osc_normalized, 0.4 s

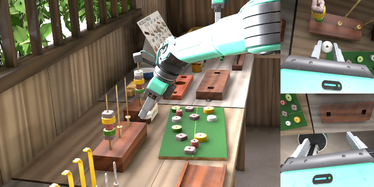R 472 -381 309, 0 0 -100, 0 -100 0, 110. L 683 208 164, 49 -7 -87, -12 -99 1, 32. Camera 476 1330 608, 18 -93 -32, -98 -17 -6

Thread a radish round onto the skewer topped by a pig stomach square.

[0.000, 0.000, 0.000, 0.000, 0.000, 0.000, -1.00, 0.335, 0.151, 0.411, 0.000, 0.000, 0.000, 0.46]
